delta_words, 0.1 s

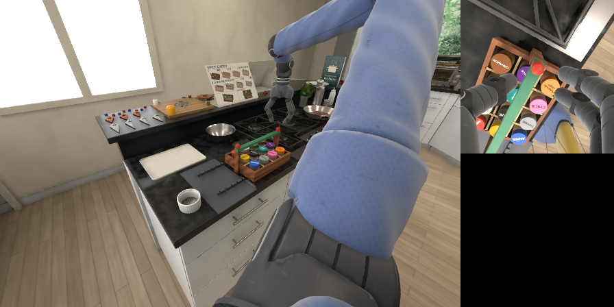R 257 340 902, 4 100 0, 90 -3 -44, 49, tips 0 -37 177, 15 35 178, -15 34 178. Base. Head -59 31. Camera 544, 0 52 85, 100 0 0

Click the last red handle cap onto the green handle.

R left 5 up 38 near 21 tipaway 0 open 8t500496500i500504500m500505500 B500500500
